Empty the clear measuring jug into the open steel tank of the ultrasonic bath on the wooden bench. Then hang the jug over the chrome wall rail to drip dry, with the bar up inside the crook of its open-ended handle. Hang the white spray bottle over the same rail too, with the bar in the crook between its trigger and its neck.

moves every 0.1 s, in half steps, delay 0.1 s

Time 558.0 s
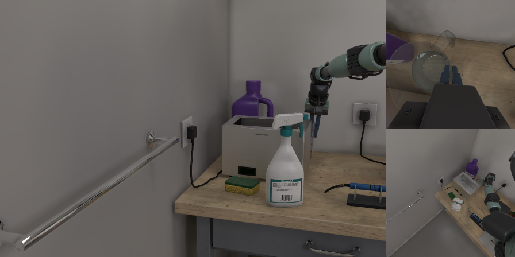C514 R608615681502594535595508471006e615536586

hold
hold
hold
R499478502
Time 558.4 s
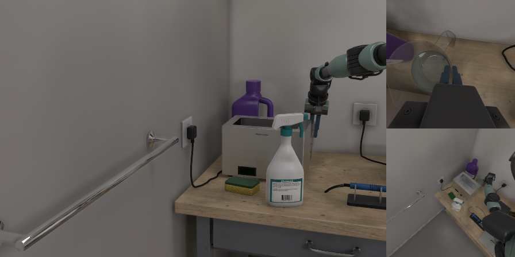C514 R608615681503594535595508471006e615536586

R499452502
R496424505506498502500
R496414499507494500500e440456483
R491426496511484498500e437460474
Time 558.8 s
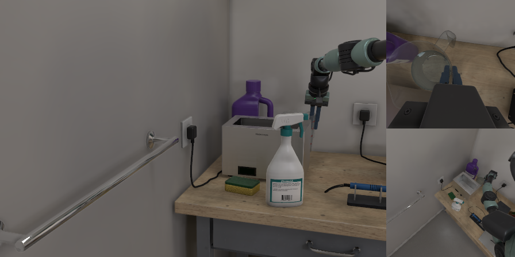C514 R608603681502593536596508474006e605530583

R487448491518476496500e430474461
R483452490520474493500e433480456
R483442493522474491500e446478463
R484430495519472491500e458474466
